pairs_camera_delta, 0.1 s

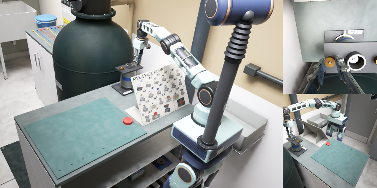R -27 -229 1770, -15 76 63, -60 44 -67, 29. Base. Camera 974, 8 -83 -55

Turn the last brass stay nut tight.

position x=+0 y=-1 z=-1 rotation rx=-0.5 ry=+1.8 rz=+1.2 grip=+10 | base forward=+0 left=+0 turn_left=+0.0
